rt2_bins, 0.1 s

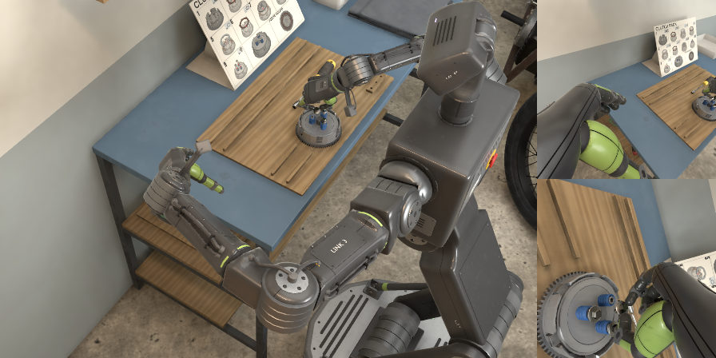R 441 -228 90, 12 -33 -94, 86 50 -6, 4, tips 17 34 106, 18 61 108, 7 45 64, -10 42 58, -22 41 52. L 424 306 358, -21 -61 -77, -94 33 -1, 96, tips 15 12 123, 21 -106 124, 4 -106 125, -13 -107 122, -28 -104 102. Base. Camera -167 980 1434, 34 -53 -78, -84 -55 1

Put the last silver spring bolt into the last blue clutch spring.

0 129 129 127 133 129 128 255 128 128 128 128 128 128 128 128 128 128 128 128 128 128 128 128 128 128 128 128 128 0 128 128 128 128 128 128 128 128 128 128 128 128 128 128 128 128 128 128
